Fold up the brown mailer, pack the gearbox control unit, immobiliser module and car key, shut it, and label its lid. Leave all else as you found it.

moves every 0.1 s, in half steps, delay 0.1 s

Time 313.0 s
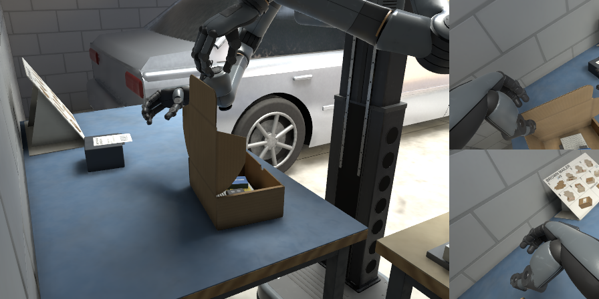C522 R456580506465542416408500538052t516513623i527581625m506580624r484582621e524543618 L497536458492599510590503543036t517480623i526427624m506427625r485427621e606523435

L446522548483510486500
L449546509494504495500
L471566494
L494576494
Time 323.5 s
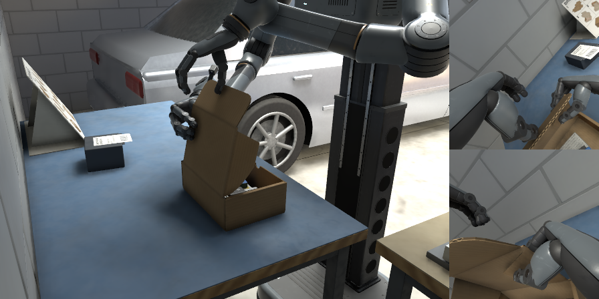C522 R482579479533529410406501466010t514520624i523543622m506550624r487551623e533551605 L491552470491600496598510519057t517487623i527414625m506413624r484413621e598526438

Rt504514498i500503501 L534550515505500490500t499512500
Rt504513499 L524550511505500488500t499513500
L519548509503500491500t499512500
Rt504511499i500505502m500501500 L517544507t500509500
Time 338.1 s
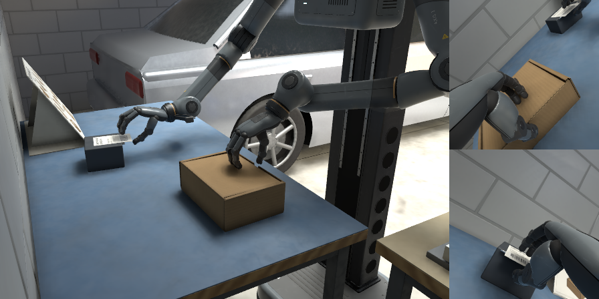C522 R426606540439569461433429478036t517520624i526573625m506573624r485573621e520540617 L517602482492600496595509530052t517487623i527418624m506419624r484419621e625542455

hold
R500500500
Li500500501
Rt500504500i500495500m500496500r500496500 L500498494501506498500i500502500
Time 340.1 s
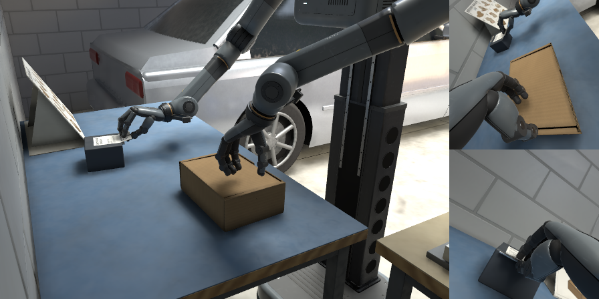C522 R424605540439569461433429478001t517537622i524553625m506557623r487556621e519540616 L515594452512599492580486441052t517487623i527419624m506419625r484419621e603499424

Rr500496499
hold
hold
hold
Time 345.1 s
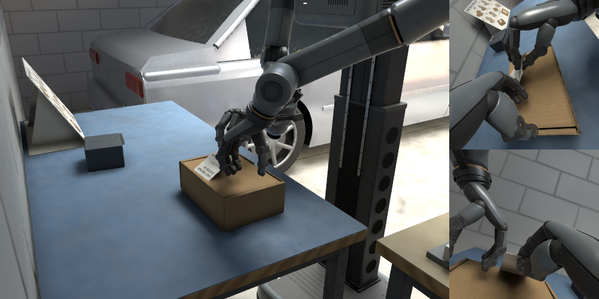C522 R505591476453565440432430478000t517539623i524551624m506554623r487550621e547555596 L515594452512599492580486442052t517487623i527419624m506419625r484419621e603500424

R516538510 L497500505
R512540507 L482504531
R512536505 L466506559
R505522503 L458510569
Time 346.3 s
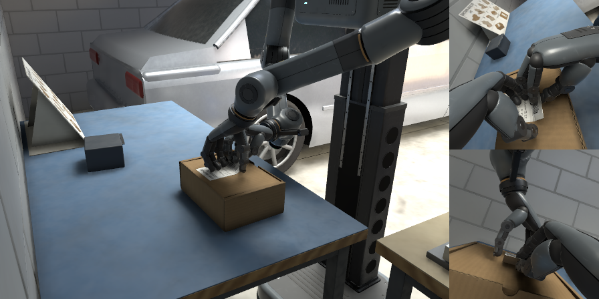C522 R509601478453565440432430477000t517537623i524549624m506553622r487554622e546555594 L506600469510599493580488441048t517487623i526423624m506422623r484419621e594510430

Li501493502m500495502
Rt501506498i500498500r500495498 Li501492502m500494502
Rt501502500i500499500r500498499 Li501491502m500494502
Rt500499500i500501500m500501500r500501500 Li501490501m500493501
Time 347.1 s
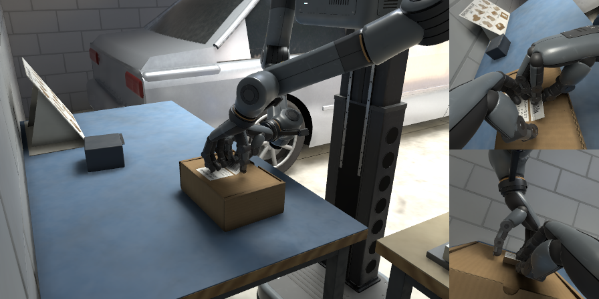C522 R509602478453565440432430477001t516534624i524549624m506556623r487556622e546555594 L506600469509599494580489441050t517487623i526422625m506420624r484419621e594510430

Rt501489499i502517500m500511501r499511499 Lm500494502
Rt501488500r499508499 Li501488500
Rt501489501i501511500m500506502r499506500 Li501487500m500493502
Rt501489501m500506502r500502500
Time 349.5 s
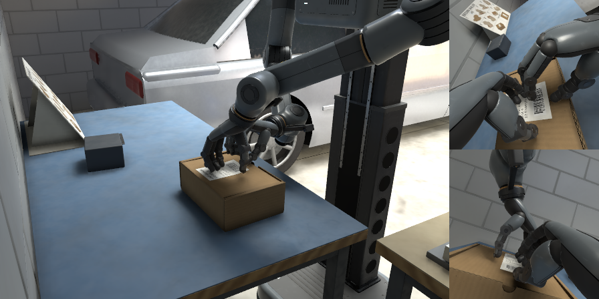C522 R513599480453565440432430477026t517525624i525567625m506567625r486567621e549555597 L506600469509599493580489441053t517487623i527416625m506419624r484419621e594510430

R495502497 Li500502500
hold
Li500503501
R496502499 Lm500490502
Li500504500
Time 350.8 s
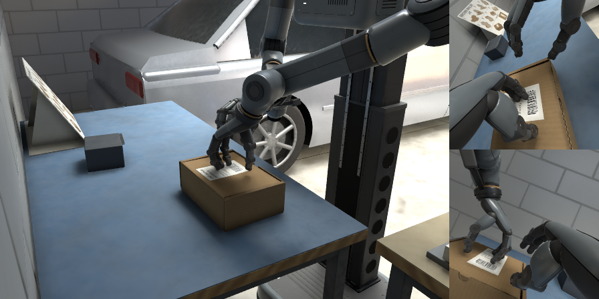C522 R509590502462574445432437462051t517513624i527581625m506581625r484580621e548547624 L510599471509599492580488442054t517487623i526421625m506412625r484419621e598510429

R484456591516488497500 L498514492m500502501
R486466569512490498500 L468514476m500504501
R490484530 L453512464m500503501e455490503
R494500502 L453512462m500500501
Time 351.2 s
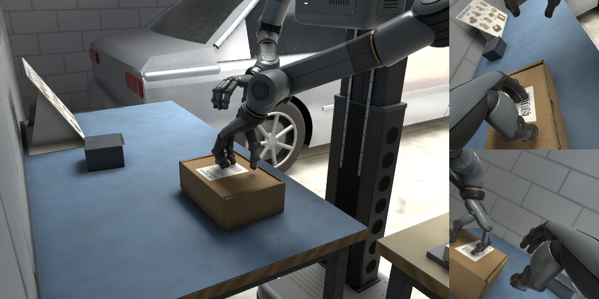C522 R507581521469581450435444449052t517512624i527581625m506581625r484581621e546533643 L511600472510599493580488441052t517487623i527420625m506417625r484419621e598510429

L453510462
L465510469
L483510480i500499500m500495501
Li500499500m500494501
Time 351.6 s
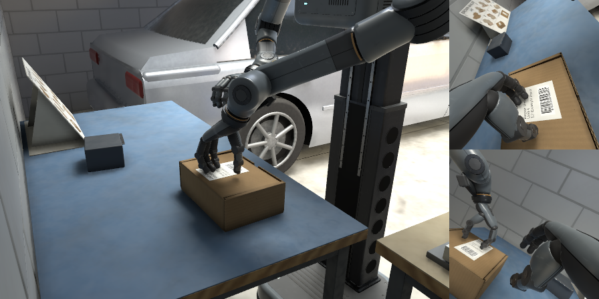C522 R507580522469581451435444449052t517512624i527581625m506581625r484581621e545532643 L501600467510599493580488441050t517487623i527420625m506422624r484419621e590509430

Lm500493501
hold
L507494489m500493501
L517460487499498498500
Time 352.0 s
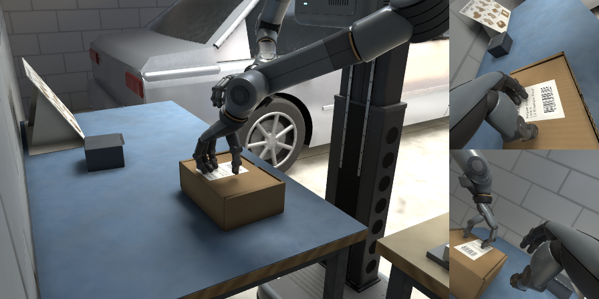C522 R507580522468581451435444449052t517512624i527581625m506581625r484581621e545532643 L501600466511599493580487441051t517487623i527419625m506421624r484419621e590509430

L535440483501494502500
L564448476502490506500m500503500
L585464472502488508500m500504499
L589472471502486508500
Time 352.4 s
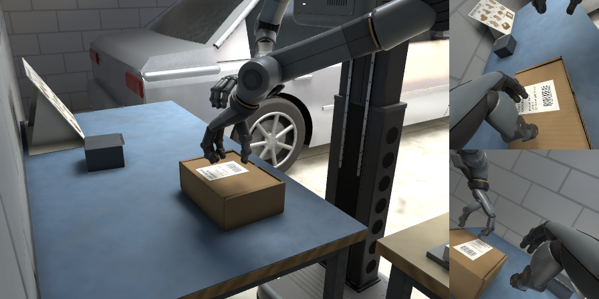C522 R506581522469581451435444449052t517512624i527581625m506581625r484581621e545532643 L508590462509599494582489444054t517487623i527419625m506415625r484419621e600502425

L587476469502486506500
L585478470502488506500
L585476470502488508500
L585476470504488507500
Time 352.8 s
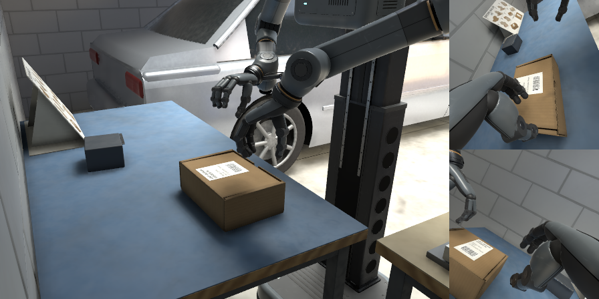C522 R507581521469581451435444449052t517512624i527581625m506581625r484581621e545532643 L527584455504600496588494453052t517487623i527419625m506418624r484419621e622493423

L587476469504488507500
L587476469502488508500
L566482478502490506500
L531492491
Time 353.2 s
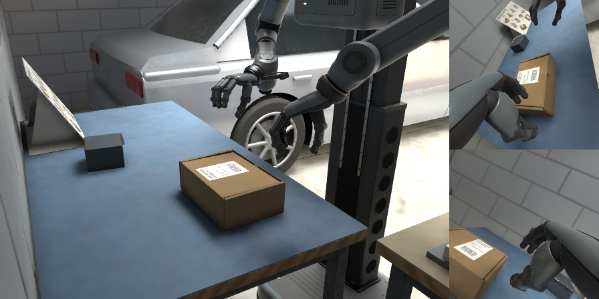C522 R507580522469581451435444449052t517512624i527581625m506581625r484581621e545532643 L546579448498600498592501461052t517487623i527419625m506418624r484419621e639478427

R498500501
L498502499
hold
hold
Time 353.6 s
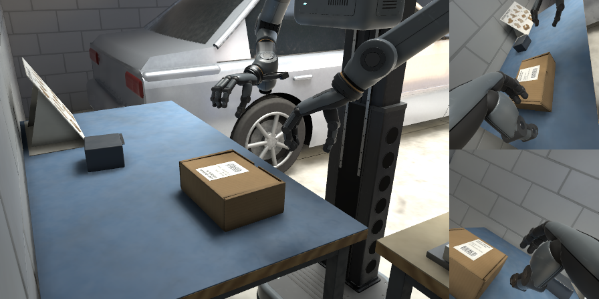C522 R506580522469581451435444449052t517512624i527581625m506581625r484581621e545532643 L549578447497600499593502463052t517487623i527419625m506418624r484419621e642475429

hold
hold
L502500499
hold
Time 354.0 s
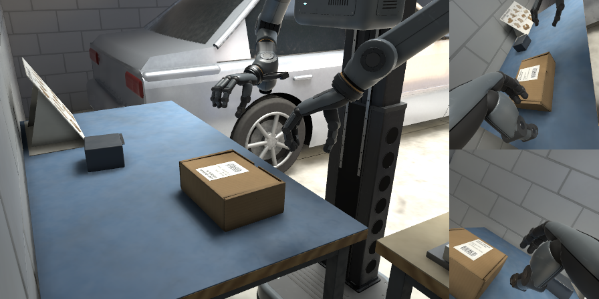C522 R507580522468581451435444449052t517512624i527581625m506581625r484581621e545532643 L549578447497600499593502463052t517487623i527419625m506418624r484419621e641475429

hold
hold
hold
hold
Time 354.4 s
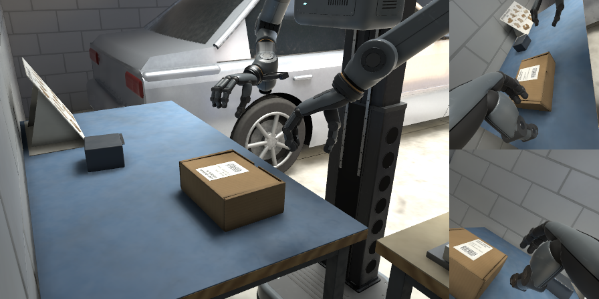C522 R507580522469581451435444449052t517512624i527581625m506581625r484581621e545532643 L550578447497600499593502463052t517487623i527419625m506418624r484419621e642474429

hold
hold
hold
hold
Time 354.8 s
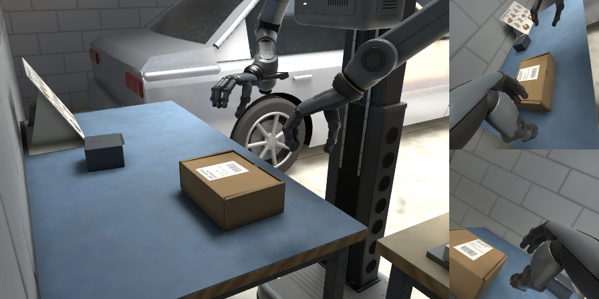C522 R507580522469581451435444449052t517512624i527581625m506581625r484581621e545532643 L550578447497600499593502463052t517487623i527419625m506418624r484419621e642474429

done
